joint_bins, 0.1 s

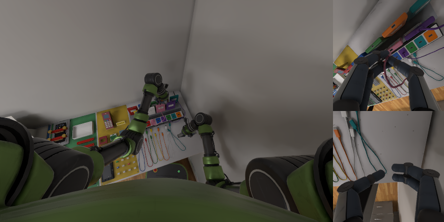R joints -6 -12 107 40 -104 82, 361 -124 103, 0 0 -100, 35 -94 0, 13, tips 0 -16 130, 12 15 131, -12 14 130. L joints -15 19 91 29 -109 88, 563 72 212, 15 17 -97, -40 -89 -22, 0, tips 0 5 142, 12 -7 146, -12 5 142. Torso joints 816. Base. Head 3 62. Camera 98 3 953, 47 2 -88, 5 -100 0

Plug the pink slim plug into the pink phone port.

128 128 128 128 128 128 26 128 128 128 128 128 128 128 128 128 128 129 125 128 128 128 0 128 128 128 128 128 128 128 128 128 128 128 128 128 128 128
